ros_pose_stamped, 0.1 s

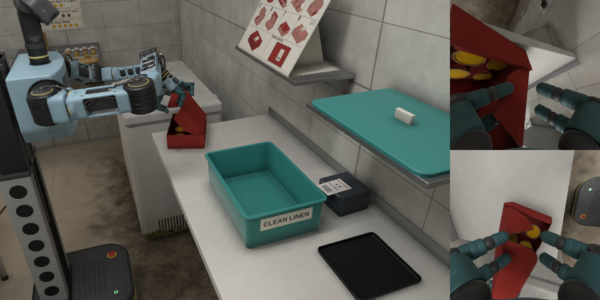R 489 -1 1024, 31 0 -95, -95 0 -31, 41, tips 19 -29 113, 19 28 113, -19 29 113, -19 -28 113. L 604 187 970, 58 -53 -62, 80 53 28, 28, tips 18 22 109, 19 -22 109, -19 -22 109, -19 22 109. Base. Camera 232 -1380 1602, 28 83 -48, 94 -33 -1
right_pose: {position: {x: 0.4894, y: -0.0013, z: 1.0236}, orientation: {x: -0.697, y: 0.699, z: -0.112, w: 0.111}}
right_gripper: {position: 0.0411}
right_thumb: {thumb_x: 0.0186, thumb_y: -0.0289, thumb_z: 0.1130}
right_index: {index_x: 0.0186, index_y: 0.0284, index_z: 0.1126}
right_middle: {middle_x: -0.0186, middle_y: 0.0288, middle_z: 0.1130}
right_ring: {ring_x: -0.0186, ring_y: -0.0285, ring_z: 0.1127}
left_pose: {position: {x: 0.6035, y: 0.1871, z: 0.9701}, orientation: {x: 0.477, y: 0.763, z: -0.081, w: 0.429}}
left_gripper: {position: 0.0278}
left_thumb: {thumb_x: 0.0184, thumb_y: 0.0219, thumb_z: 0.1091}
left_index: {index_x: 0.0186, index_y: -0.0220, index_z: 0.1090}
left_middle: {middle_x: -0.0186, middle_y: -0.0217, middle_z: 0.1091}
left_ring: {ring_x: -0.0186, ring_y: 0.0218, ring_z: 0.1091}
base: {forward: 0.0000, left: 0.0000, turn_left: 0.000}

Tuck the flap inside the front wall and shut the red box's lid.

right_pose: {position: {x: 0.4907, y: -0.0023, z: 1.0229}, orientation: {x: -0.697, y: 0.699, z: -0.111, w: 0.110}}
right_gripper: {position: 0.0409}
right_index: {index_x: 0.0186, index_y: 0.0289, index_z: 0.1121}
right_middle: {middle_x: -0.0186, middle_y: 0.0284, middle_z: 0.1125}
right_ring: {ring_x: -0.0186, ring_y: -0.0287, ring_z: 0.1122}
left_pose: {position: {x: 0.6688, y: 0.1356, z: 0.9536}, orientation: {x: 0.591, y: 0.727, z: -0.014, w: 0.349}}
left_gripper: {position: 0.0276}
left_thumb: {thumb_x: 0.0184, thumb_y: 0.0226, thumb_z: 0.1092}
left_index: {index_x: 0.0186, index_y: -0.0217, index_z: 0.1089}
left_middle: {middle_x: -0.0186, middle_y: -0.0212, middle_z: 0.1094}
left_ring: {ring_x: -0.0186, ring_y: 0.0215, ring_z: 0.1090}
base: {forward: 0.0002, left: -0.0002, turn_left: 0.000}
